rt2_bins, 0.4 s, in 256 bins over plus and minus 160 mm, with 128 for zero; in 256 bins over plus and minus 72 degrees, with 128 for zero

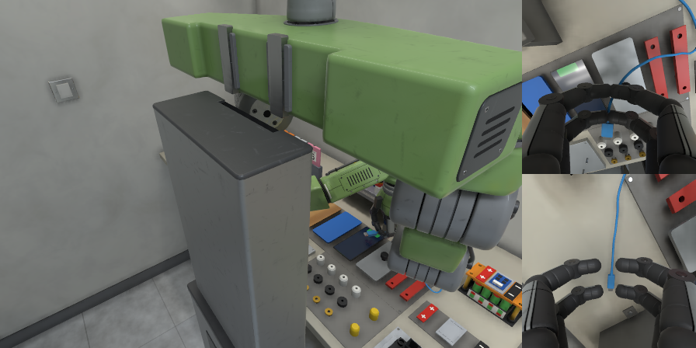R 547 -13 849, -8 -13 -99, -85 52 0, 15, tips 18 -16 130, 18 15 130, -18 15 130, -18 -15 130. L 390 53 897, 0 0 -100, -39 -92 0, 0, tips 18 6 131, 18 -4 131, -18 -7 131, -18 6 131. Base. Camera -265 -333 1557, 45 71 -54, 83 -56 -5

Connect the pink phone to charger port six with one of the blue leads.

0 122 127 97 140 122 119 225 128 128 128 128 128 128 128 128 128 128 128 128 128 128 128 128 128 128 255 128 128 128 128 128 128 128 128 128 128 128 128 128 128 128
